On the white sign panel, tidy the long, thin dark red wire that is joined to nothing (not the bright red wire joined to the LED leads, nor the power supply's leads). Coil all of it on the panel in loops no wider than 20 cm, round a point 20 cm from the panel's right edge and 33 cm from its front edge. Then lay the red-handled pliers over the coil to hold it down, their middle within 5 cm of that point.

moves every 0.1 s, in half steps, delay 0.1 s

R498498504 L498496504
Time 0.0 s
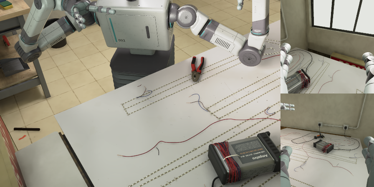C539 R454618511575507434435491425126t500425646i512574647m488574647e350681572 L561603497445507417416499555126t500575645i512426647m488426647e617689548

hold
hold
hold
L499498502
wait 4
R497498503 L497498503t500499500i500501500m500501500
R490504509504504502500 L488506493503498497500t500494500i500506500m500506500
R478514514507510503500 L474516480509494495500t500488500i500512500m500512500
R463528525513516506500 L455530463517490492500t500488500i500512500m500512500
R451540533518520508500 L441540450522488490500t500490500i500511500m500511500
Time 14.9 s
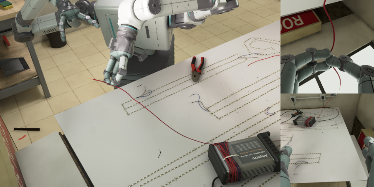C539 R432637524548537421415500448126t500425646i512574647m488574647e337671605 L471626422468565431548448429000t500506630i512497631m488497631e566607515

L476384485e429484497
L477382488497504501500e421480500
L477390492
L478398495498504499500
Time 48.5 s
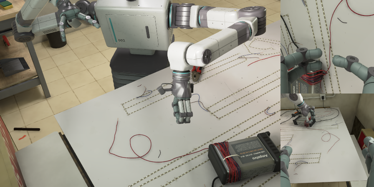C539 R432637524548537421415500448126t500425646i512574647m488574647e337671605 L523684435494591459476539589016t500517629i512484631m488484630e600635519

L501496503
hold
L501498503
L505508498506500501500
L510522493513498499500
L515540485523496497500
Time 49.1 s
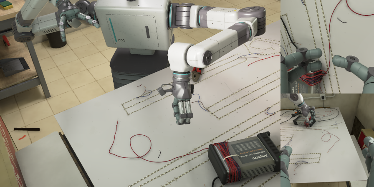C539 R432637524548537421415500448126t500425646i512574647m488574647e337671605 L524686435494592461476536590016t500517629i512484631m488484630e600636519

L520556478528496495500
L524572476535496496500
L526580476537498496500e448524460
L525578478532498497500
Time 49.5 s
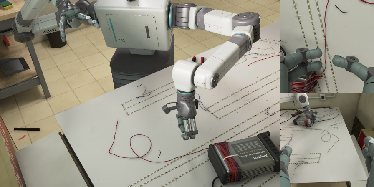C539 R432637524548537421415500448126t500425646i512574647m488574647e337671605 L529701430498599485474514596016t500517629i512484631m488484630e591640511

L520572480528498497500
L513558490519498497500
L506544496510498498500
L504534500
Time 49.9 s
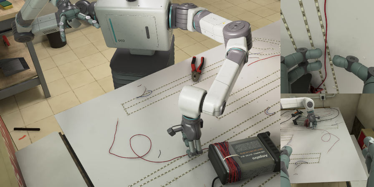C539 R432637524548537421415500448126t500425646i512574647m488574647e337671605 L532714428500600500473500596016t500517629i512484631m488484630e584646506

L501526503
L501518503
hold
hold
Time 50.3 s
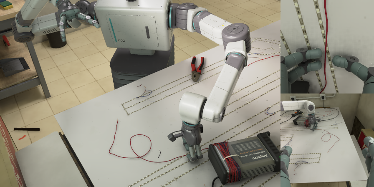C539 R432637524548537421415500448126t500425646i512574647m488574647e337671605 L532718428500600500472500596016t500517629i512484630m488484630e584647506

Lt500497500i500502500m500502500
Lt500494500i500505500m500505500
hold
Li500504500m500504500
Lt500497501i500504501m500504501
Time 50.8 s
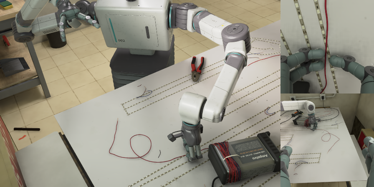C539 R432637524548537421415500448126t500425646i512574647m488574647e337671605 L532718427500600500472500596006t500511629i512489630m488489630e584647506

Li500504501m500504501
Lt500497500i500505500m500504500
Lt500496500i500505500m500505500
Lt500496500i500505500m500505500
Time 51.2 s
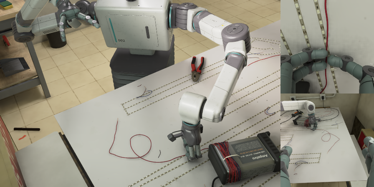C539 R432637524548537421415500448126t500425646i512574647m488574647e337671605 L532718427500600500472500596000t500508629i512494630m488493630e584647506

Lt500496500i500505500m500505500
Lt500496500i500505500m500505500
Lt500496500
Lt500498499i500502499m500502499
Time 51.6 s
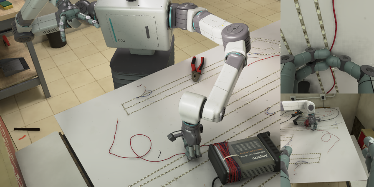C539 R432637524548537421415500448126t500425646i512574647m488574647e337671605 L532718427500600500472500596000t500506630i512496631m488496631e584647506

Lt500496497i500504497m500504497
hold
Lm500504498
hold
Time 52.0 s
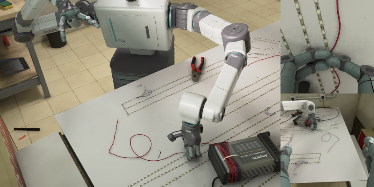C539 R432637524548537421415500448126t500425646i512574647m488574647e337671605 L532718427500600500472500596000t500506630i512497631m488497631e584647506

hold
L503486503
L505472504497500501500
L501460503493500501500
L497456503487498501500
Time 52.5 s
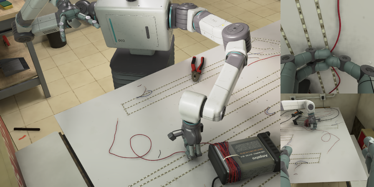C539 R432637524548537421415500448126t500425646i512574647m488574647e337671605 L532715427499600499472501596000t500506630i512497631m488497631e586646507

L481446503481492503500
L471434502480484506500
L460428502479478508500
L458428501479472508500e498470505
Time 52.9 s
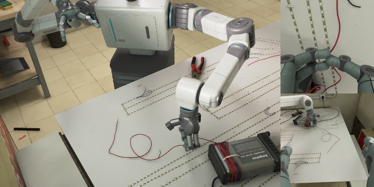C539 R432637524548537421415500448126t500425646i512574647m488574647e337671605 L529705427498599488467511594000t500506630i512497631m488497631e588642509

L455428502477468512500e496468505
L455432504479466513500e494472504
L456440505482468516500e491476500
L455446504483468519500
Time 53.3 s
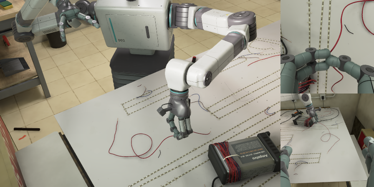C539 R432636524548537421415500448126t500425646i512574647m488574647e337671605 L519690427495595470444522580000t500506630i512497631m488497631e589635511

L455454504485468520500
L451460507484468521500
L455466508488468523500
L460470511490468524500
